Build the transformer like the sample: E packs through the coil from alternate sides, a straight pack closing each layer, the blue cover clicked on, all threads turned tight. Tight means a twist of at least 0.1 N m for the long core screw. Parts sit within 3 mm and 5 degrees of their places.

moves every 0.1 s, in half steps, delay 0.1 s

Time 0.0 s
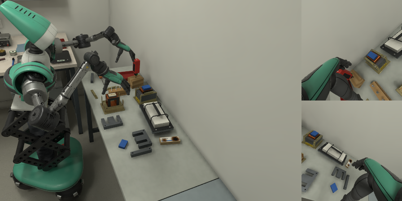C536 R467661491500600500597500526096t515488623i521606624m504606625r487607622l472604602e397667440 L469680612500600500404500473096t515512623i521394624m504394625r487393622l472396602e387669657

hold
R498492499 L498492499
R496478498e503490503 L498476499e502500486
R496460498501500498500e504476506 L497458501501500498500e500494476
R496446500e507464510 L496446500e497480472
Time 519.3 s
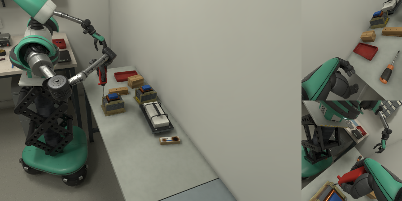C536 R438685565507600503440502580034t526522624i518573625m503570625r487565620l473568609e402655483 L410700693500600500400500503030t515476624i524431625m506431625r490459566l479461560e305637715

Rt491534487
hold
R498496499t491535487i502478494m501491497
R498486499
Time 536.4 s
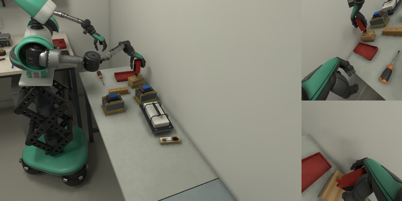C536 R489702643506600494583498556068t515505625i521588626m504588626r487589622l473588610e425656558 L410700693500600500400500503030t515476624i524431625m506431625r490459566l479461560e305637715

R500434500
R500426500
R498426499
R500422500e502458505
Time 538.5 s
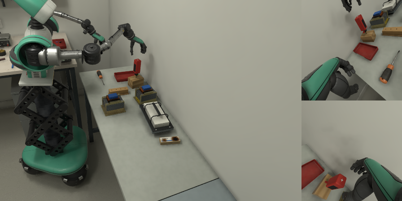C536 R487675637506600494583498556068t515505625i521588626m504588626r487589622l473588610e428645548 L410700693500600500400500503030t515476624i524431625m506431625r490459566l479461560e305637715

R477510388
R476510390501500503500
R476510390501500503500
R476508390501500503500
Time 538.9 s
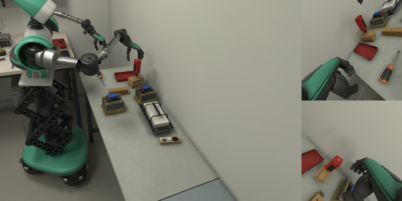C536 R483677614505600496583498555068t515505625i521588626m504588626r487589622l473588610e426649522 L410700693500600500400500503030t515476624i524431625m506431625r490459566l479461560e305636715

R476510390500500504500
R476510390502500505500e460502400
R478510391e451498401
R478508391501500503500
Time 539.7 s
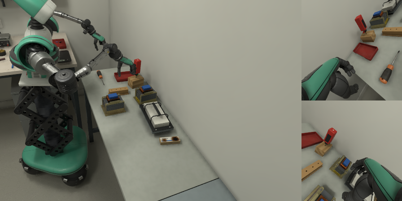C536 R472682567502600499584499554068t515505625i521588626m504588626r487589622l473588610e403649482 L410700693500600500400500503030t515476624i524431625m506431625r490459566l479461560e305637715

R478510391501500503500
R478510395501500503500
R482506415501502503500
R489504438501502503500
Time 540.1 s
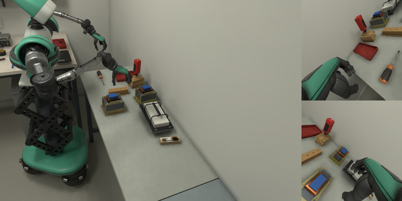C536 R467684544501600500584499554068t515505625i521588626m504588626r487589622l473588610e385644471 L410700693500600500400500503030t515476624i524431625m506431625r490459566l479461560e305637715

R494504469
R498502490
hold
hold
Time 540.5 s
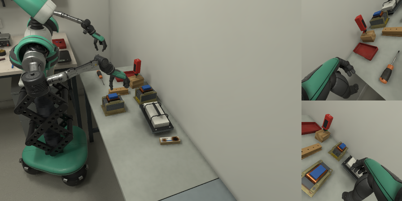C536 R466684538500600500584500554068t515505625i521588626m504588626r487589622l473588610e382643470 L410700693500600500400500503030t515476624i524431625m506431625r490459566l479461560e305637715

hold
hold
hold
hold
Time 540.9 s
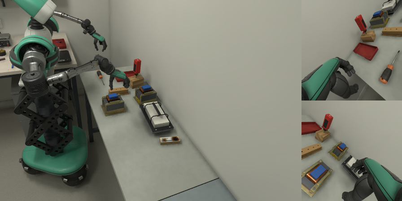C536 R466684538500600500584500554068t515505625i521588626m504588626r487589622l473588610e382643470 L410700693500600500400500503030t515476624i524431625m506431625r490459566l479461560e305637715

hold
hold
hold
hold
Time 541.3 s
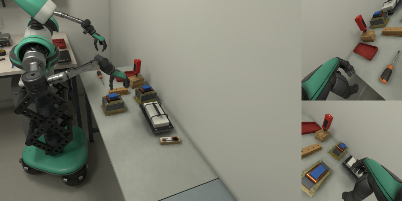C536 R466684538500600500584500554068t515505625i521588626m504588626r487589622l473588610e382643470 L410700693500600500400500503030t515476624i524431625m506431625r490459566l479461560e305637715

done
